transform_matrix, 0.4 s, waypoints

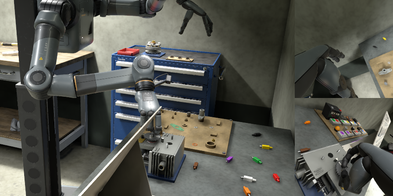R 473 -483 91, 5 -5 -100, 23 -97 6, 0, tips 17 35 107, 25 57 109, 6 45 64, -14 43 57. L 607 -12 362, 0 0 -100, -100 0 0, 96, tips 17 13 122, 29 -106 123, 6 -107 125, -18 -107 121. Base. Camera 523 -1417 522, -7 95 -32, 99 9 4
right matrix: 0.971 0.233 0.046 0.473 0.235 -0.971 -0.047 -0.483 0.034 0.056 -0.998 0.091; gripper: 0.000; thumb: 0.017 0.035 0.107; index: 0.025 0.057 0.109; middle: 0.006 0.045 0.064; ring: -0.014 0.043 0.057
left matrix: 0.000 -1.000 -0.001 0.607 -1.000 0.000 0.000 -0.012 0.000 0.001 -1.000 0.362; gripper: 0.096; thumb: 0.017 0.013 0.122; index: 0.029 -0.106 0.123; middle: 0.006 -0.107 0.125; ring: -0.018 -0.107 0.121
base: 0.000 0.000 0.000

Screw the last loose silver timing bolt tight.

right matrix: 0.751 0.658 0.056 0.474 0.660 -0.751 -0.021 -0.484 0.028 0.053 -0.998 0.092; gripper: 0.004; thumb: 0.017 0.033 0.107; index: 0.025 0.060 0.109; ring: -0.013 0.042 0.057
left matrix: 0.000 -1.000 -0.001 0.606 -1.000 0.000 0.000 -0.012 0.000 0.001 -1.000 0.363
base: 0.000 0.000 -0.001
